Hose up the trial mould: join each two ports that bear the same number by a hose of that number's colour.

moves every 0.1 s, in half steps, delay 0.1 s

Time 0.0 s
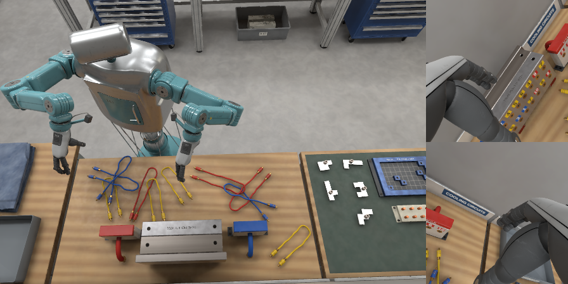C562 R371721355500600500468500405096t515488623i521606624m504606625e317696411 L474730350500600500531500595096t515512623i521394624m504394625e519732409

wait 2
L498502499500498500500
L496504498501496498500
L495508496502492496500e499488497
L493512495504490495500e501488498
L492514494504486495500e501484498
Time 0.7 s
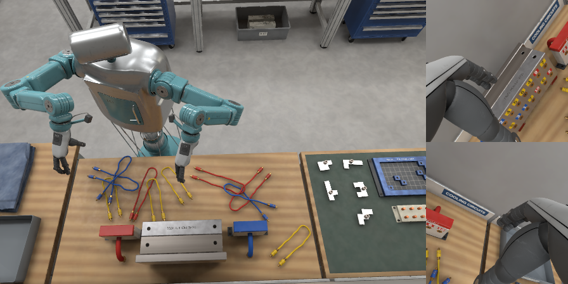C562 R371721355500600500468500405096t515488623i521606624m504606625e317696411 L473732349502600501527498596096t515512623i521394624m504394625e519730409

L492518494502484494500e499484497
L492522494501480492500e502482501
L496526494501478492500e503478503
L500530496501474492500e505476504
L503534497501472494500e503478508
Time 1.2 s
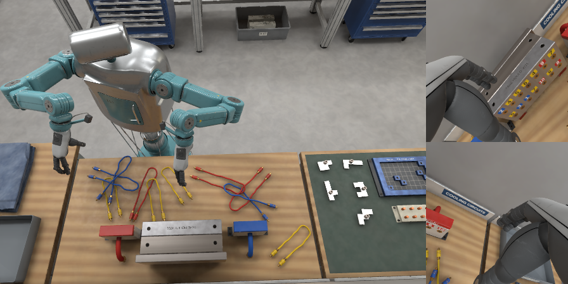C562 R371721355500600500468500405096t515488623i521606624m504606625e317696411 L472738348508600505507495600096t515512623i521394624m504394625e519725409

L509536499499470493500e504476511
L514540502499468493500e506474511
L520542504498466495500e507472518
L527542507498466495500e509480519
L532544512495466496500e509482525
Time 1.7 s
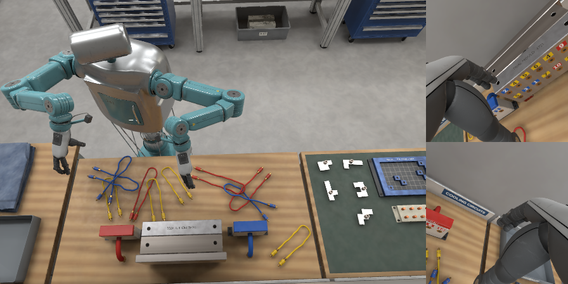C562 R371721355500600500468500405096t515488623i521606624m504606625e317696411 L476748349512599506478496597096t515512623i521394624m504394625e521719414

L534548517494464498500e510486528
L537552520494464499500e509492530
L538548523496466500500e510492533
L538550527495468502500e507492534
L535548530495468502500e511496535
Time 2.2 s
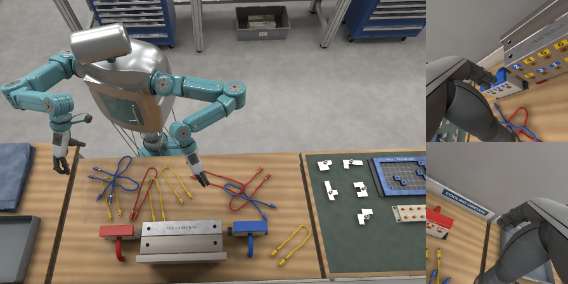C562 R371721355500600500468500405096t515488623i521606624m504606625e317696411 L486761354511599505448501586096t515512623i521394624m504394625e523716422

L531546533494470504500e506502531
L527544533495472507500e506508531
L522540531495476507500e505510528
L518536529497478507500e504508526
L514534528498480506500e504506521
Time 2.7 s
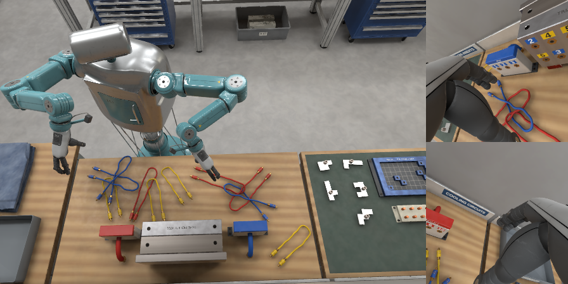C562 R371721355500600500468500405096t515488623i521606624m504606625e317696411 L492772362504600502429502570096t515512623i521394624m504394625e525717430

L510528522498484506500e502506516
L507522518498488506500e502506516
L504516515498490504500e504506515
L502512510499494502500
L502506505
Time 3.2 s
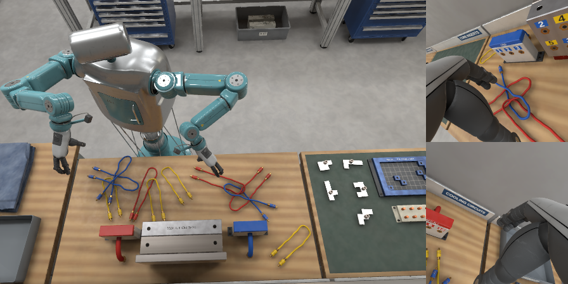C562 R371721355500600500468500405096t515488623i521606624m504606625e317696411 L494778366500600500422500562096t515512623i521394624m504394625e526718434

hold
L500500500
hold
hold
hold
R502502501500500496500
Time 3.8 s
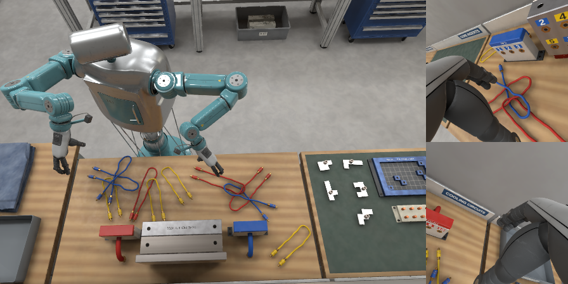C562 R371721355500600500468500405096t515488623i521606624m504606625e317696411 L494778367500600500422500562096t515512623i521394624m504394625e526718434

R504506500501502487500e488504502
R506512501504504480500
R510514502506506470500e476506505
R514516504508510460500e466508509
R517516505510512452500e458514510
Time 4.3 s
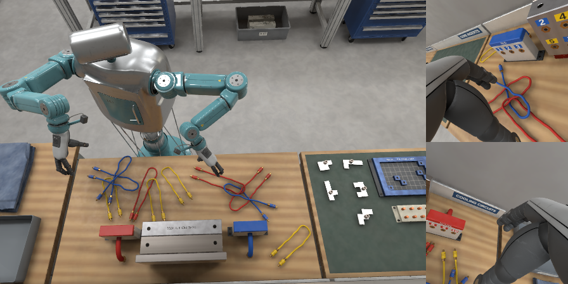C562 R374724355522598503465511407096t515488623i521606624m504606625e312698412 L494778367500600500422500562096t515512623i521394624m504394625e526718434

R519514511514516443500e454520511
R520510513520522434500e447520516
R521502518525528426500e444524519
R518492519533532418500e440528524
R511480520541538411500e435532531
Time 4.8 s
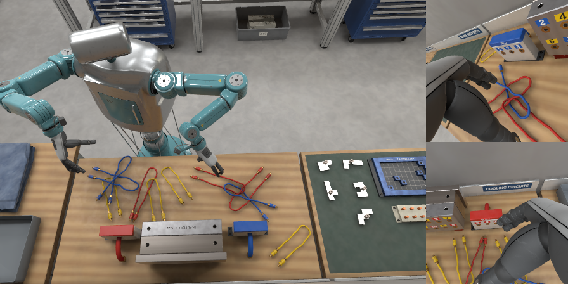C562 R382724359576565508465550421096t515488623i521606624m504606625e298704417 L494778367500600500422500562096t515512623i521394624m504394625e526718434

R502468516551544407500e435536535
R488456512560548402500e434536543
R470448504568552397500e430536551
R448444495577554392500e431540560
R424446485585556388500e435538566
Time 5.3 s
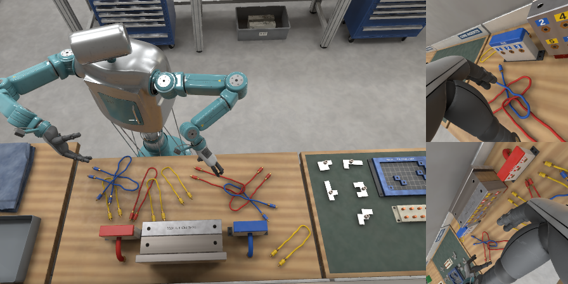C562 R377709360596481478512595473096t515488623i521606624m504606625e280713429 L494778367500600500422500562096t515512623i521394624m504394625e526718434

R398456474592556383500e438536573
R375470468598556379500e442538580
R353492467599558377500
R335520473598558372500
R322548482594560368500
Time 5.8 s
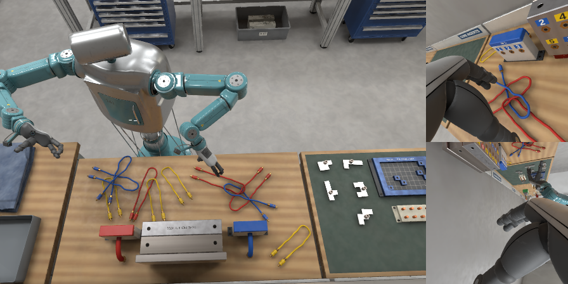C562 R340703350520463409594533508096t515488623i521606624m504606625e266722450 L494778367500600500422500562096t515512623i521394624m504394625e526719434

R318578498588562366500
R322604519581566367500e475520598
R329624544575570371500e485510596
R342634569566576376500e491508596
R359638594559582384500e495500592
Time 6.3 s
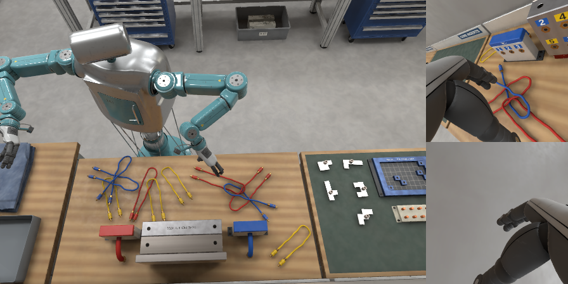C562 R292735358465548420555441441096t515488623i521606624m504606625e261727476 L494778367500600500422500562096t515512623i521394624m504394625e526718434

R376634616550588393500
R393622633542592407500
R412606643536592422500
R427588649530592435500
R440570649527588448500
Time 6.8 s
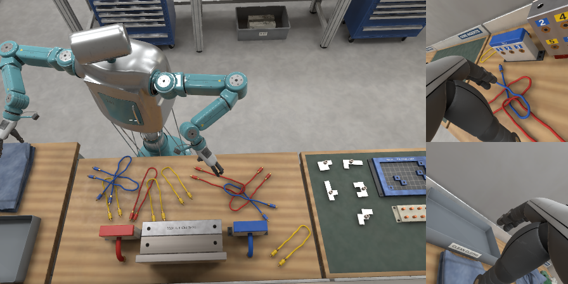C562 R266767396482594470447466422096t515488623i521606624m504606625e263725499 L494778367500600500422500562096t515512623i521394624m504394625e526719434

R454554643524584460500
R465538633520576469500
R474524622516568478500
R482514608514560487500
R487508590513550490500
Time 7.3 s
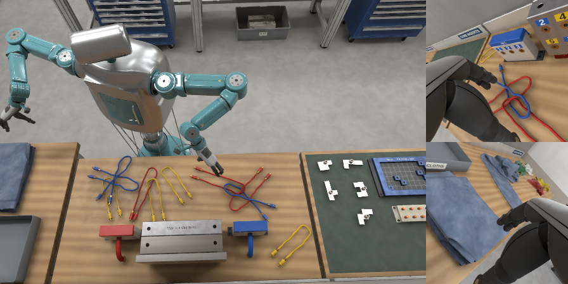C562 R258777431497600493404495472096t515488623i521606624m504606625e269721514 L494778367500600500422500562096t515512623i521394624m504394625e526719434

R493504573511540494500
R496500555508530497500
R497500538505522498500
R498500521503512499500
hold
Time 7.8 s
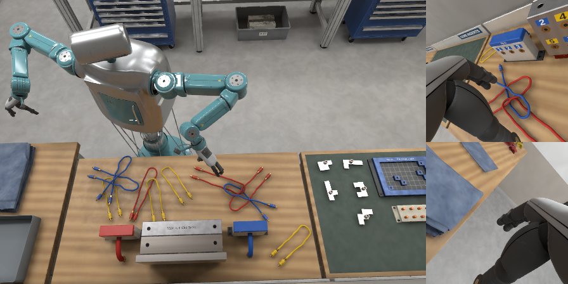C562 R257778445500600499400500497096t515488623i521606624m504606625e272719519 L494778367500600500422500562096t515512623i521394624m504394625e526719434

R500500500
hold
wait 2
B500504504
B501511511
B502519519
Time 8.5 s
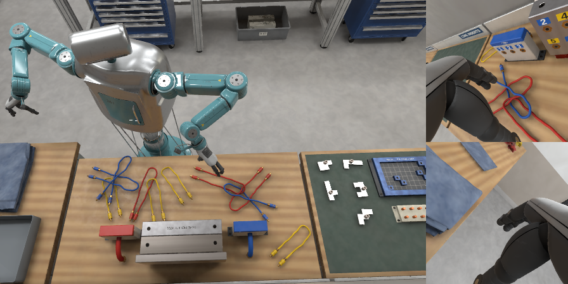C562 R258778443500600500400500495096t515488623i521606624m504606625e273719516 L497777368501600500421501561096t515512623i521394624m504394625e528719435

B503526527
B503533534
B503540540
B503546546
B503551552
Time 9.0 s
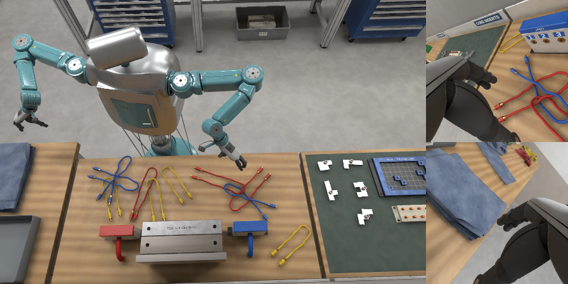C562 R281778417500600500402500482096t515488623i521606624m504606625e286719492 L528778375501600500413500550096t515512623i521394624m504394625e549719446

B503556558
B503560562
B503564565
B503567568
B503569571
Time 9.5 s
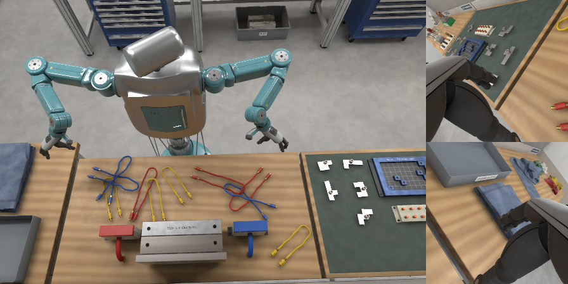C562 R329778381500600500409500459096t515488623i521606624m504606625e316719455 L579778398500600500404500528096t515512623i521394624m504394625e582719473

B503571573
B504571573
B504571573
B503570572
R499500502500500500500 B503569570
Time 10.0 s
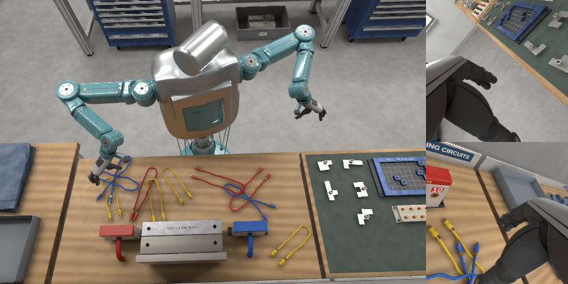C562 R394778354500600500424500436096t515488623i521606624m504606625e360719422 L629778440500600500400500500096t515512623i521394624m504394625e612719513

B503566568
B503563565
B503559561
B503555556
B503550551
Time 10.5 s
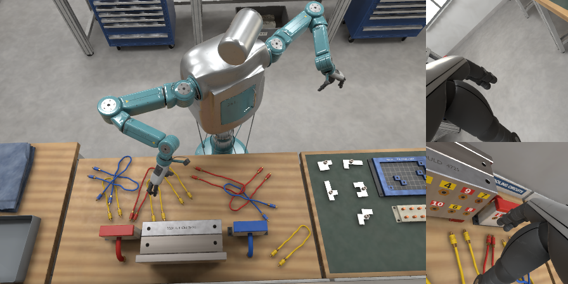C562 R454778347500600500441500419096t515488623i521606624m504606625e405719404 L661778486500600500403500476096t515512623i521394624m504394625e627719553

B503544545
B503537538
B503531532
B502524525
B502517517
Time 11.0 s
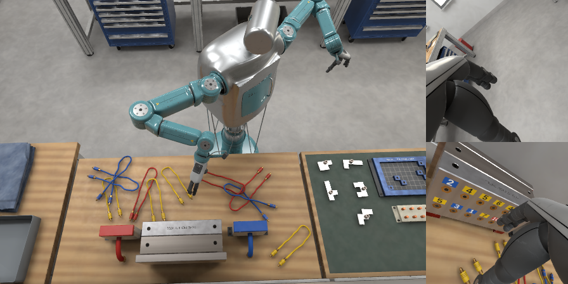C562 R488778350500600500453500412096t515488623i521606624m504606625e432719399 L675778516500600500407500463096t515512623i521394624m504394625e632719577

B501509510
hold
hold
hold
hold
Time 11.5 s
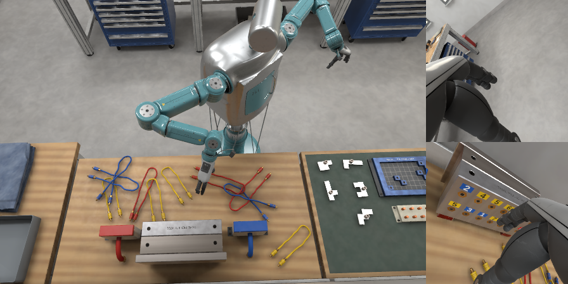C562 R492778350500600500454500411096t515488623i521606624m504606625e436719399 L676778520500600500408500462096t515512623i521394624m504394625e632719580

hold
hold
hold
R526516496500498500500t500504501i500496501m500496500
R555532489498496499500t500510501i500490501m500490500
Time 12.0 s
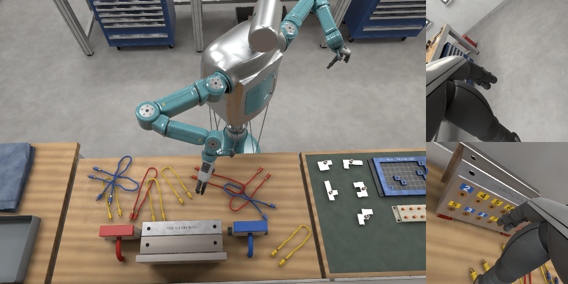C562 R494779350500600500455500411096t515489623i521605625m504606625e437720397 L676778520500600500408500462096t515512623i521394624m504394625e632719580

R581548485499494497500t500511501i500488501m500488500
R595556482499494497500t500512500i500488500m500488500
R603562483499494497500t500512500i500489500m500488500
R607562483497492497500t500512500i500489500m500488500
R607562483497492497500t500513500i500489500m500488500
